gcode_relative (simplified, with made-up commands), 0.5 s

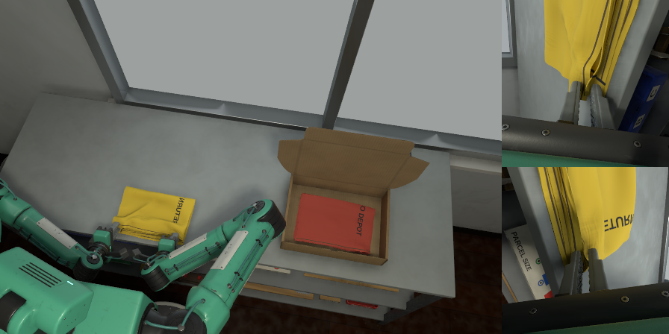R 415 -84 26, 76 2 -64, 64 1 76, 9. L 418 130 25, 81 0 -58, -58 0 -81, 14. Base. Camera 9 -415 1457, 45 7 -89, 16 -99 0

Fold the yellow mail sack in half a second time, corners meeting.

T1 G91 G1 X-19.6 Y-0.4 Z8.6 A0.0 B0.3 C0.0 S9.4
T2 G91 G1 X-20.9 Y0.3 Z8.9 A0.2 B1.1 C0.0 S13.6
